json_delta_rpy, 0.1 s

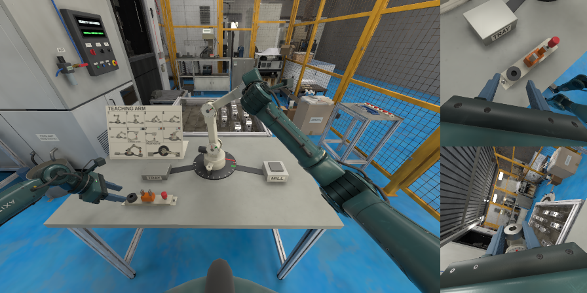R 697 -135 443, 98 -22 -1, -12 -52 -85, 36. L 487 393 76, 34 -41 -84, -77 -64 0, 56. Base. Head 0 36. Camera 117 1 573, 81 0 -59, 0 -100 0

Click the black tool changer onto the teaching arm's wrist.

{"right": {"position": {"x": -1.6, "y": -8.4, "z": -7.0}, "rotation": {"roll": 4.3, "pitch": -1.1, "yaw": 0.0}, "grip": 0.00}}
